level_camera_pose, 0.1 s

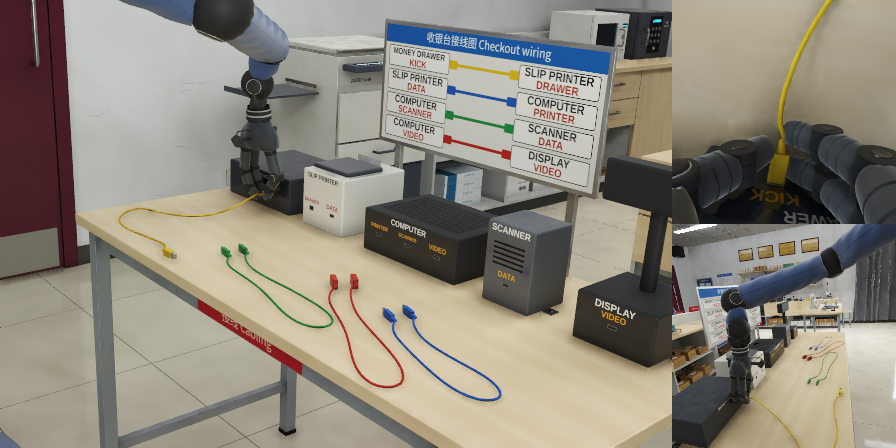R -158 574 2015, 5 100 5, -72 0 70, 5, tips 0 -18 176, 15 8 178, -15 12 177. Base. Camera 1426, 1 31 95, 100 -4 0
R460644754505600505428500570005t500500500i500500500m500500500 B500500500

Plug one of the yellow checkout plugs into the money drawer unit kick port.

R460644753505600505428500570000t500514494i500492495m500491496
